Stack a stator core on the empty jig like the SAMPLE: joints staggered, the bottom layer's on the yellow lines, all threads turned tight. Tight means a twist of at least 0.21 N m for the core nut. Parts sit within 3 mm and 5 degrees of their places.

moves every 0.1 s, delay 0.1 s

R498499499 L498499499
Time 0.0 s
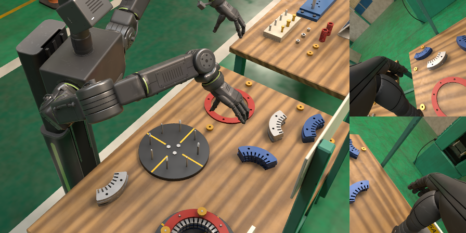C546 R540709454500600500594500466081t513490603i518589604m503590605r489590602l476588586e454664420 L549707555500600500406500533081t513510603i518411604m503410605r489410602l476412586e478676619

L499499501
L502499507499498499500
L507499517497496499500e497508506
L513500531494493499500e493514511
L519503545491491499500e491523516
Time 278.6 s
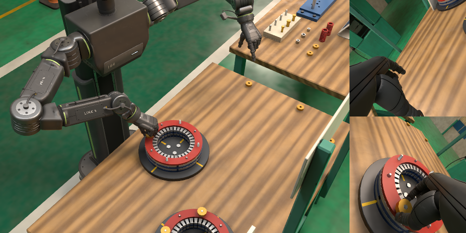C546 R476774490501600500600500499013t515522604i512556606m506538553r491536547l482535542e385716457 L570734561500600500456500590061t513511603i512411603m505463562r491466555l482467550e539709651

R498499500500506500500
R498499500500506500500
R498500500500506500500
R498500500500505500500
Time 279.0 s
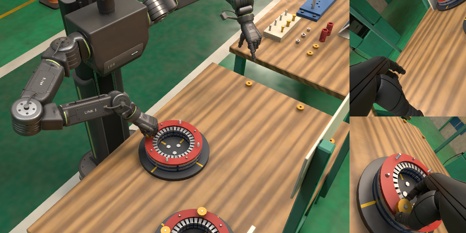C546 R476774490501600500600499494013t515522604i513556606m506538553r491536547l482535542e386716457 L570734561500600500456500590061t513511603i512411603m505463562r491466555l482467550e539709651

R498500500500505500500
R499499500500499500500
hold
Rt510531486i506470486
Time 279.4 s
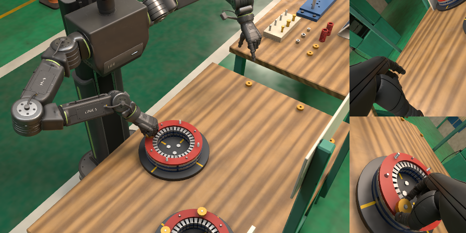C546 R476774490500600500600500493013t515522604i513556606m506538553r491536547l482535542e386716457 L570734561500600500456500590061t513511603i512411603m505463562r491466555l482467550e539709651

hold
hold
hold
hold
hold
hold
hold
Rt508531486
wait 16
Rt507531486i506470486
hold
Rt504517495i502484495 L502504497500499500500t500490501i500512502
Rt501500500i499500500 L508512492500497500500t500485501i500517502
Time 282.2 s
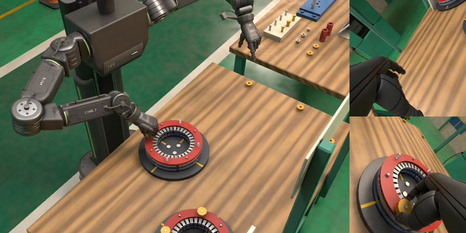C546 R476774490500600500600500494013t514522604i513556606m506538553r491536547l482535542e386716457 L570734561500600500456500590061t513511603i512411603m505463562r491466555l482467550e539709651

Rt501499500i500501500 L520525482500493500500t500485501i501516501
Rt501499500i500501500 L535540468500487500500t500488500i501511500
R498497500t501498500i500501500 L548552456500483500500t500496500i500503500
R499490500t501498500i500502500 L558559448500479499500t500490499i500509499m500500499r500500499l500500499e531484435
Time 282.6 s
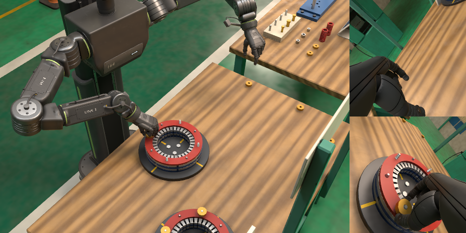C546 R476774490500600500600500494016t514520604i512559606m506538553r491536547l482535542e386716457 L574739558500600500452500588037t513495605i513429605m505463562r491466555l482467550e541706647

R497478498500501500500t500493500i500507499m500499503r500498502l500499503 L563563443499478499500t500497500i500502500m500500501r501500500l501500500e531493422
R495464496500502500500t499493500i501509499m500499506r500498503 L564564441499477499500t500494500i500507500m500501500r500500499
R489453487500504500500t498495500i500506500m500499506r500499505l501498505 L560564444499479499500t500501500i500497500m500500501r500500501l500500501
R481446475500506500500i500502500m499500505l500500503 L552563451499481498500
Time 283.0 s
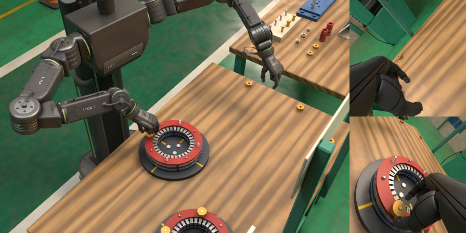C546 R475768489500600500600500493025t514514604i512565605m506537556r491534549l481534545e385714457 L596760539499600501431499573025t513487604i513436605m505463562r492466555l482467550e551702624

R471443461500510500500i500499500m499500504r500500502l500500502 L539556463499485498500
R462442450500513500500r500500502l500500501 L525545476499490498500i500499500
R456444442500515500500l500500501 L513530488
R453447438500516500500r500500502 L505516495
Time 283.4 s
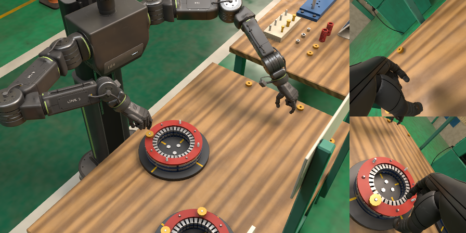C546 R468751478501600500599499483027t513512604i513567605m505536562r491534553l481534548e372708461 L610779525499600501419498559028t513488604i513433605m505463563r492466556l482467550e554710600

R452456436500516500500l501500501
R453469435500516501500r500500501
R454482437500516501500r500500501
R457492441499515501500
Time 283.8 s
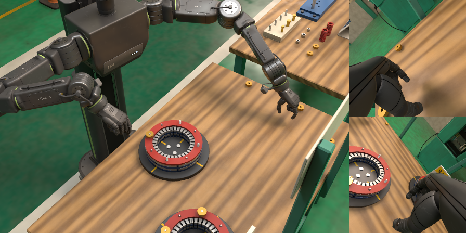C546 R453736458501600500594499466027t513512604i513567605m505536562r491534555l482534549e357708469 L611783524500600500418500558028t513488604i513433605m505463563r492466556l482467550e554713597

R464497450499513501500l500499501
R473500463499510501500
R482500477
hold
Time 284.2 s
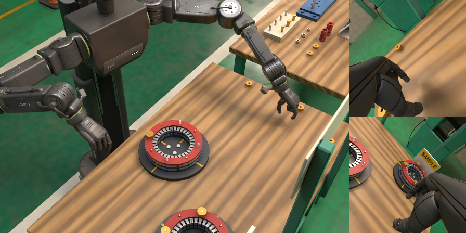C546 R441734441501600500588500453027t513512604i513567605m505536562r491534555l482533550e351710474 L611783524500600500418500558028t513488604i513433605m505463563r492466556l482467550e554713597

R496500496
R499500499500501500500
hold
hold
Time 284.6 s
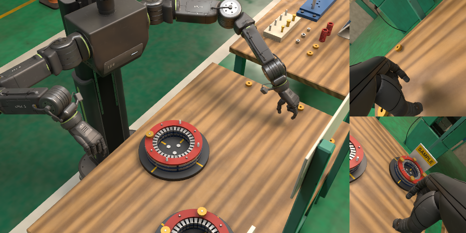C546 R439734438500600500587500450027t513512604i513567605m505536562r491534555l482533550e351711474 L612783524500600500418500558028t513488604i513433605m505463563r492466556l482467550e554713597

R499499501
hold
R499499502 L500499502
R500499502
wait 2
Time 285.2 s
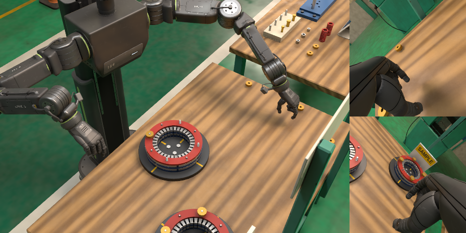C546 R439734438500600500587500450027t513512604i513567605m505536562r491534555l482533550e351711474 L612783524500600500418500558028t513488604i513433605m505463563r492466556l482467550e554713597

hold
hold
B506501500
B516502500
L501501500 B527503500
